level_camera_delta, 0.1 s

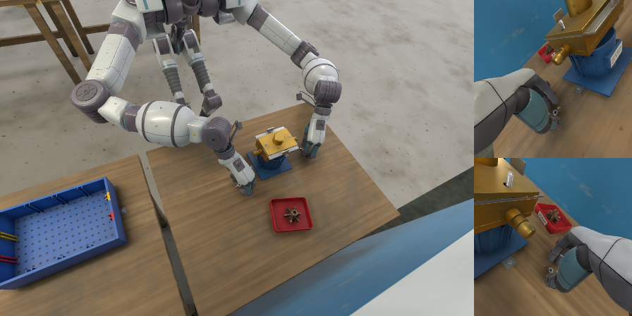R 88 798 366, 1 100 0, 68 -1 -74, 31, tips 22 32 153, 34 83 154, 9 84 154. L 377 797 548, 0 100 -1, 4 1 100, 30, tips 21 -32 154, 33 -83 154, 9 -83 154. Base. Camera 823, 8 85 51, 100 -10 0

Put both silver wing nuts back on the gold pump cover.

R500509500500500500499t500500500i500500500m500500500 L499509501500500500501t500500500i500500500m500500500 B500500500
